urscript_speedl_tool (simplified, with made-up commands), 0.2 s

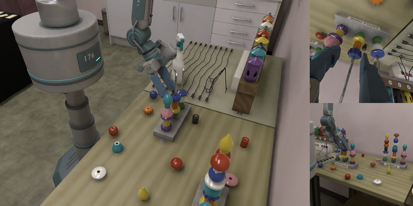R 68 560 805, 52 82 -25, 42 1 91, 55. Base. Camera 731, 0 62 78, 100 0 0

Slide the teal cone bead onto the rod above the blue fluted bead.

speedl(in_tool([0.124, -0.141, -0.075, -0.03, 0.15, -0.08]), a=5)
rq_move(100)
set_base([0.000, 0.000, 0.00])
